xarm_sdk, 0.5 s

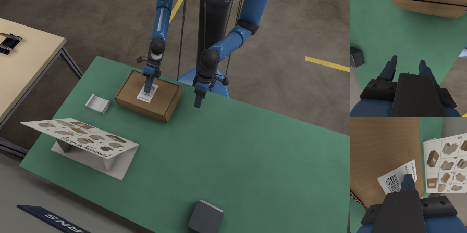R 467 -153 904, 74 -1 -67, 67 0 74, 0. L 456 130 960, 34 0 -94, -94 0 -34, 61. Base. Camera 943 264 1850, -37 -21 -90, -39 92 -5
right.set_servo_cartesian([467.1, -153.1, 903.8, 132.2, 0.2, 89.5])
right.set_gripper_position(0)
left.set_servo_cartesian([456.3, 130.2, 959.7, -160.1, -0.1, -90.0])
left.set_gripper_position(547)
base.move(0.0, 0.0, 0.0)

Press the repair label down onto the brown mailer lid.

right.set_servo_cartesian([500.1, -153.1, 897.0, 132.2, 0.3, 89.4])
left.set_servo_cartesian([456.0, 130.1, 960.1, -160.0, -0.1, -90.0])
base.move(0.0, 0.1, 0.0)
